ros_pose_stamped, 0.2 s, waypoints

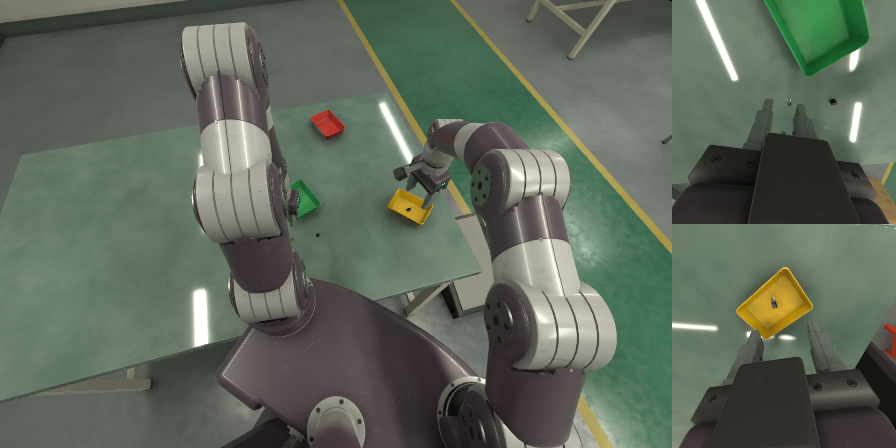R 507 63 120, 2 1 -100, -50 -87 -1, 60. L 271 359 75, 0 0 -100, 39 -92 0, 30. Camera -2 35 777, 42 24 -88, 50 -86 0
right_pose: {position: {x: 0.5074, y: 0.0632, z: 0.1199}, orientation: {x: -0.966, y: 0.257, z: -0.006, w: 0.005}}
right_gripper: {position: 0.0604}
left_pose: {position: {x: 0.2711, y: 0.3595, z: 0.0749}, orientation: {x: -0.980, y: -0.197, z: 0.002, w: 0.000}}
left_gripper: {position: 0.0296}

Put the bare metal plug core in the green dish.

right_pose: {position: {x: 0.5004, y: 0.0593, z: 0.1319}, orientation: {x: -0.966, y: 0.257, z: -0.001, w: 0.005}}
left_pose: {position: {x: 0.2649, y: 0.3502, z: 0.0599}, orientation: {x: -0.962, y: -0.274, z: 0.003, w: 0.000}}
